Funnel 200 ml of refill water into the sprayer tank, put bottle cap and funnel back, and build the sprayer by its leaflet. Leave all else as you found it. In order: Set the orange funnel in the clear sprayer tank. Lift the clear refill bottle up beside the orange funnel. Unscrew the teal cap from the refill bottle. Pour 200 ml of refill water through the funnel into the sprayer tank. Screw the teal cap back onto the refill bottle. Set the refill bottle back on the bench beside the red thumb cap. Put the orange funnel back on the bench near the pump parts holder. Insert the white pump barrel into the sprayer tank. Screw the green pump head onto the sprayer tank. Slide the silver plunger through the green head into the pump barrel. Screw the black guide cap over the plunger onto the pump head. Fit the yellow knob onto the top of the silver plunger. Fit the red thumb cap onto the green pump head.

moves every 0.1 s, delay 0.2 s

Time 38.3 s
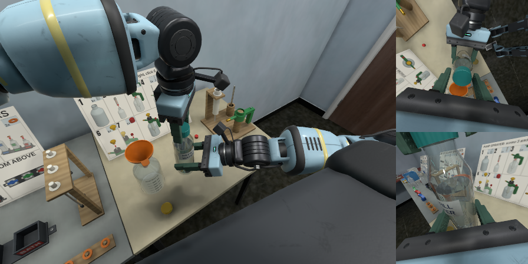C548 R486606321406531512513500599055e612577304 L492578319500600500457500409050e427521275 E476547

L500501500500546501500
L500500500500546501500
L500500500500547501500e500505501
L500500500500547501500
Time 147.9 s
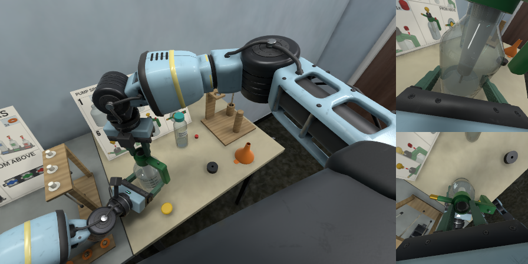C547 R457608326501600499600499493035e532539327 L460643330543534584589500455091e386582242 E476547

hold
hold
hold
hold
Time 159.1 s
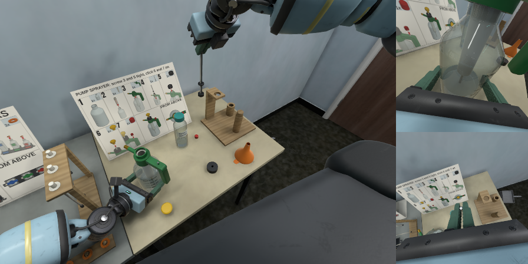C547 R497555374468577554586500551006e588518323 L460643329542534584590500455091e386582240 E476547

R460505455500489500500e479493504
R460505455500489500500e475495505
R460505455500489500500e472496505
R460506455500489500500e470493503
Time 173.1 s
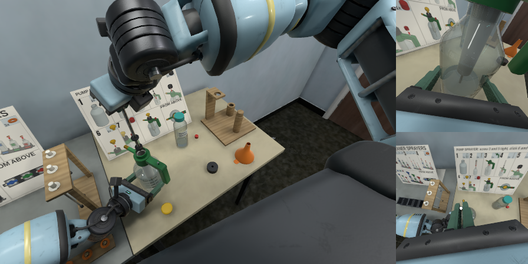C547 R456563327449577538560500580006e558513326 L460643330543534584589500455091e386582242 E476547

hold
hold
R500501500
R500507501
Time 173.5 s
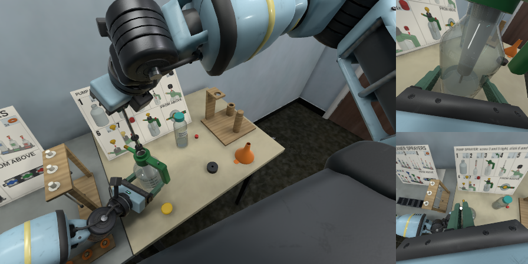C547 R456563327449577538560500580006e558513326 L460643330543534584589500455091e386582242 E476547

R499513502
R499514502
R500513501
R500512500
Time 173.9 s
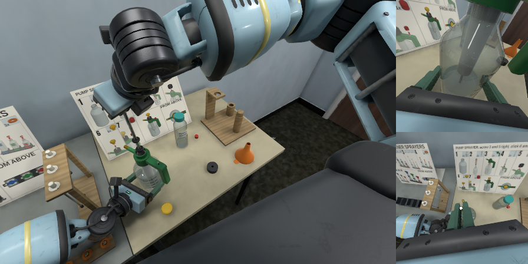C547 R456567328449577538560500580006e557515327 L460643330543534584589500455091e386582242 E476547

R500510500
R500506499
hold
R500500500
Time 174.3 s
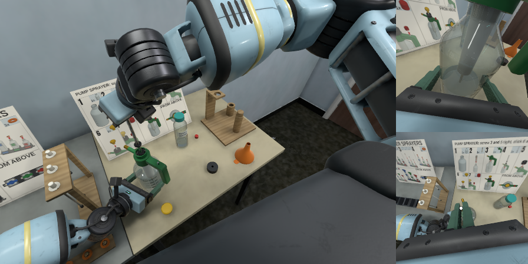C547 R456571328449577538560500580006e557518328 L460643330543534584589500455091e386582242 E476547

hold
hold
hold
hold
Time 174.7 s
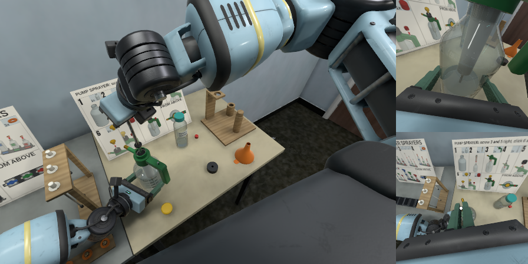C547 R456571328449577538560500580006e557518328 L460643330543534584589500455091e386582242 E476547

R500511500
R500523500e497510503
R500533500e496515504
R500538501e495521505
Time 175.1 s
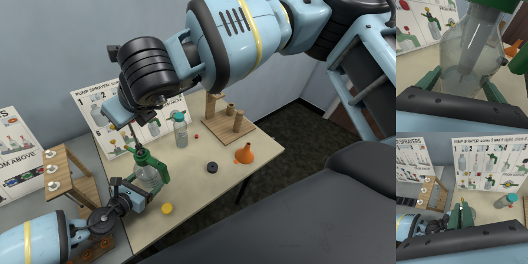C547 R456576328449577538560500580006e556520329 L460643330543534584589500455091e386582242 E476547

R500541501e495524505
R500540501e496525505
R500531500e496520503
R501525500e497515502
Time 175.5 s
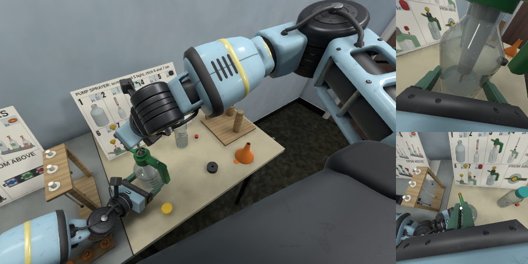C547 R456596328449578537560501580006e554530331 L460643330543534584589500455091e386582242 E476547

R500517500e498510501
R500512500e499507501
hold
hold
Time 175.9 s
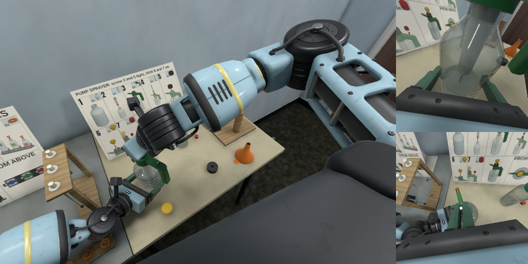C547 R456602328449577538560501580006e552535332 L460643330543534584589500455091e386582242 E476547

R500501500
hold
hold
hold
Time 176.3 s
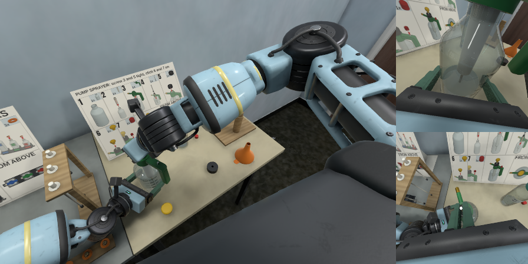C547 R456602328449577538560501580006e552535332 L460643330543534584589500455091e386582242 E476547

hold
hold
hold
hold
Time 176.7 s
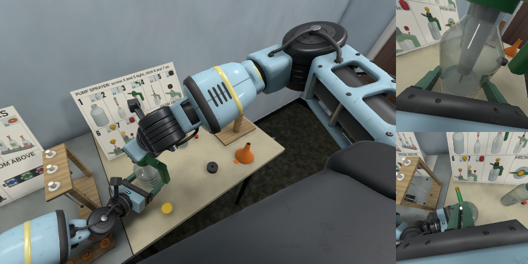C547 R456602328449577538560500580006e552535332 L460643330543534584589500455091e386582242 E476547

hold
hold
hold
hold
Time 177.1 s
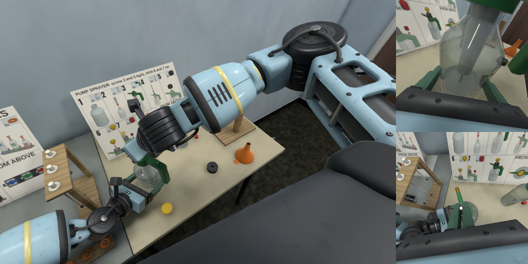C547 R456602328449577538560500580006e552535332 L460643330543534584589500455091e386582242 E476547

hold
hold
hold
hold
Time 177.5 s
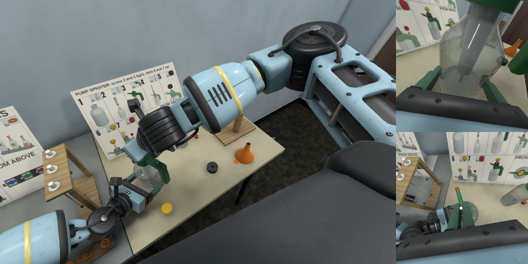C547 R456602328449577538560500580006e552535332 L460643330543534584589500455091e386582242 E476547

hold
hold
hold
hold
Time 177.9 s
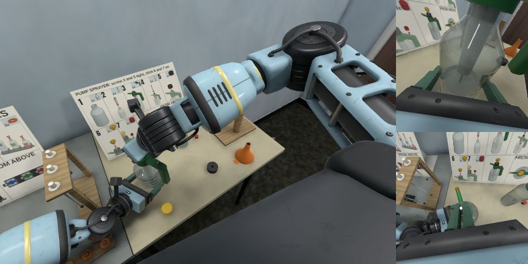C547 R456602328449577538560500580006e552535332 L460643330543534584589500455091e386582242 E476547

hold
hold
hold
hold
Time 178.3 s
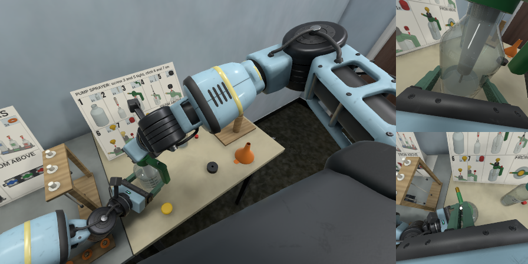C547 R456602328449577538560500580006e552535332 L460643330543534584589500455091e386582242 E476547

hold
hold
hold
hold
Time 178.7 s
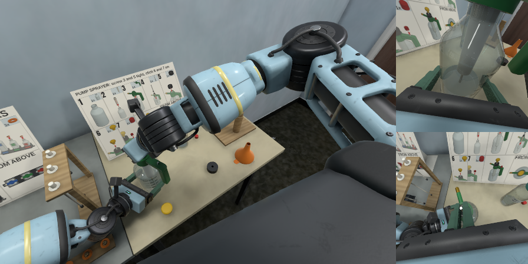C547 R456602328449577538560500580006e552535332 L460643330543534584589500455091e386582242 E476547

hold
hold
hold
hold
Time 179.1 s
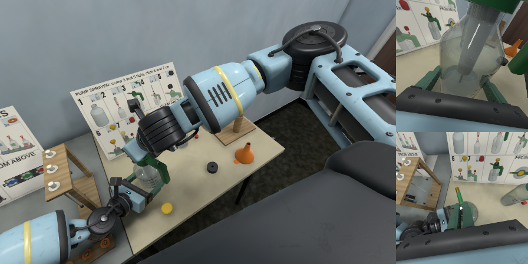C547 R456602328449577538560500580006e552535332 L460643330543534584589500455091e386582242 E476547

hold
hold
R500501500500500500526
hold
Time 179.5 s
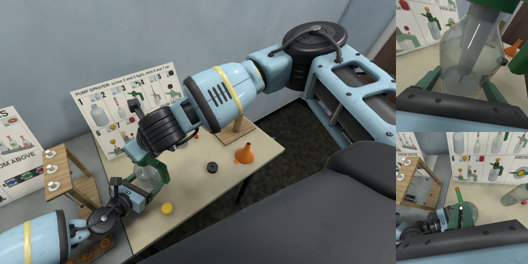C547 R456602328449577538560500580006e552535332 L460643330543534584589500455091e386582242 E476547

hold
hold
R501498500
R506491496
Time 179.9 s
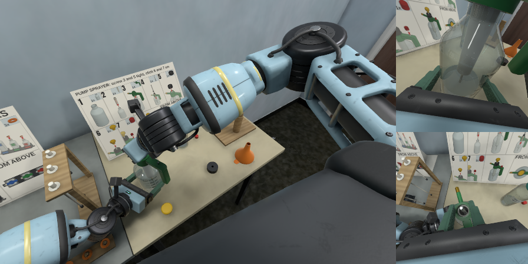C547 R456602328449577538560501580032e552536332 L460643330543534584589500455091e386582242 E476547

R515486494500498499512
R530492499496492493500
R543501507493485487521e541480497
R550509512491481484500e543483495
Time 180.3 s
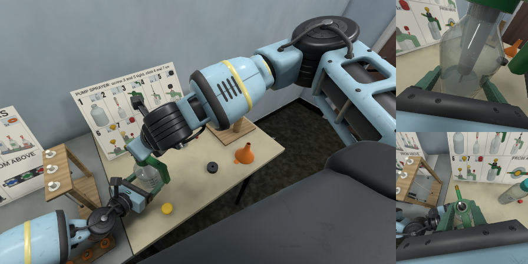C547 R466599327452582531553499585051e560532331 L460643330543534584589500455091e386582242 E476547

R552515514491480483506e537490494
R550524515493480483500
R548531514495481483500
R544539513496483483500
